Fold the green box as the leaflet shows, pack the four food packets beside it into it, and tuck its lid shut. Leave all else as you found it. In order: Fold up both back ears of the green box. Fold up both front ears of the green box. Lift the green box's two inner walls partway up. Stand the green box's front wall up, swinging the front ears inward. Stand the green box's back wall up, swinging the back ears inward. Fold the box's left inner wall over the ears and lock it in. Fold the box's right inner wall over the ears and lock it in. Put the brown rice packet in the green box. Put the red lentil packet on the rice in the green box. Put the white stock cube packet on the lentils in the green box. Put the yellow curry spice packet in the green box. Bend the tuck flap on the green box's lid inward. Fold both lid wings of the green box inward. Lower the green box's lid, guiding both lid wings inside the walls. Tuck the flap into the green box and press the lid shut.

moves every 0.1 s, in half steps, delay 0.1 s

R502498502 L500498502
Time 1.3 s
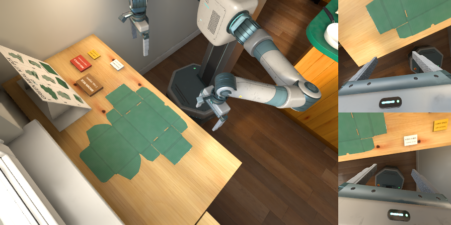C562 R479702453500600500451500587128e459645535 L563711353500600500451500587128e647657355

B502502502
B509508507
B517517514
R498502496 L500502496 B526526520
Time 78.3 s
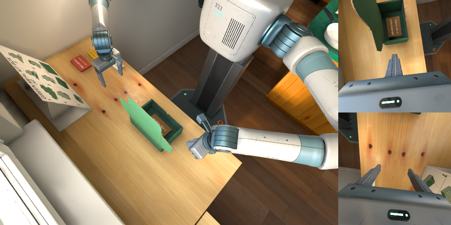C562 R442722411501600500430500428100e436650494 L537699315476594524571500570000e633606285

R383506595e514464576
R385506595
R385504597
R385504595500498502500
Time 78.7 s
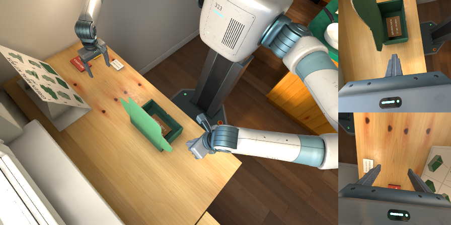C562 R423724426501600500430500428100e438645508 L537699315476594524571500570000e633607285

R385506595
R385510595
R387516593
R395524585
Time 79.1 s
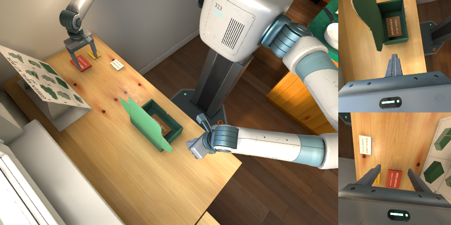C562 R404725441501600500431500428100e441641516 L537699315476594524571500570000e633607285

R410532573
R434530554
R463518531
hold
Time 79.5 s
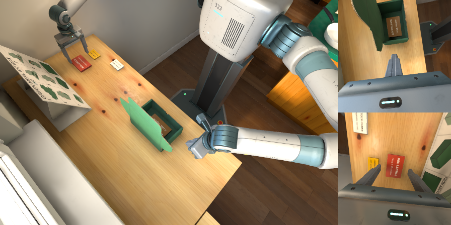C562 R390730452501600500431500428100e441642517 L537699315476594524571500570000e633607285

hold
hold
R502498500
R502504502
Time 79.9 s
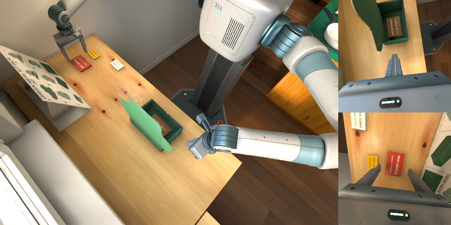C562 R388731453500600500431500428100e441642517 L537699315476594524571500570000e633607285

R500534504
R500566506500502500493e495520480
R500582504e495528474
R500576502
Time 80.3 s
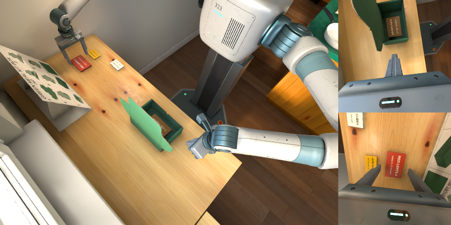C562 R388737454500600500431500428093e441644516 L537699315476594524571500570000e633607285

R500550502
R502524502
R502506500500500502500
R504498500500500502475
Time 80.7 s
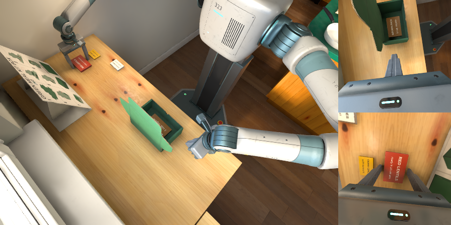C562 R388746454500600500430500428093e441647514 L537699315476594524571500570000e633606285

hold
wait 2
R502494500
R502486500
R504470500
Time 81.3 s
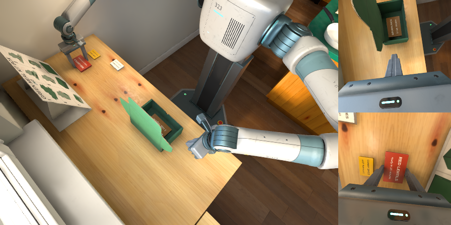C562 R388746454500600500430500428075e441647514 L537699315476594524571500570000e633606285

R516440498
R530416499
R528426499
hold
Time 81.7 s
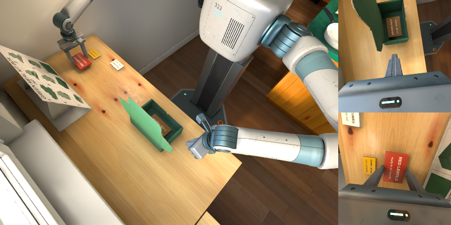C562 R390739454499600500430499428075e442644517 L537699315476594524571500570000e633606285

R510482500
hold
hold
hold
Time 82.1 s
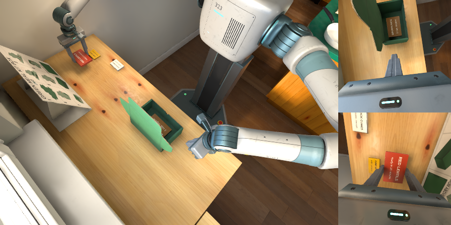C562 R392733454500600500430500428075e442642519 L537699315476594524571500570000e633606285

hold
hold
R504496498
hold
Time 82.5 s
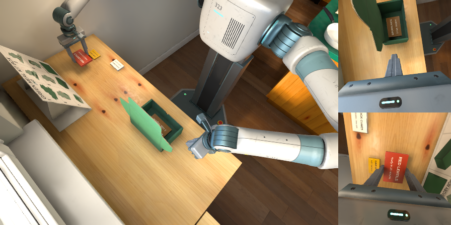C562 R392733454500600500430500428075e442642519 L537699315476594524571500570000e633606285

hold
R504496498
hold
hold
hold
